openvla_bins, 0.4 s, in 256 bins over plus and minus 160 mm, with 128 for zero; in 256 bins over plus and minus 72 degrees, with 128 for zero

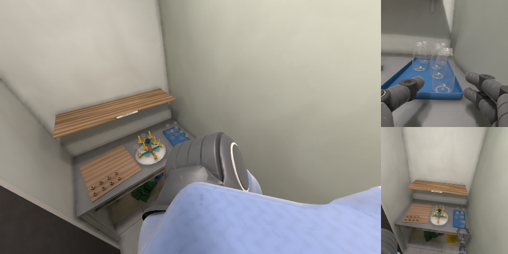R 2 163 1271, -49 -48 73, 87 -32 37, 70, tips 0 -47 176, 15 46 178, -15 45 178. Base. Head -77 38. Camera 1760, 0 -78 -62

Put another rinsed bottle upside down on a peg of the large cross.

130 128 128 128 127 129 118 128 128 128 128 128 128 128 128 128 128 128 128 128 128
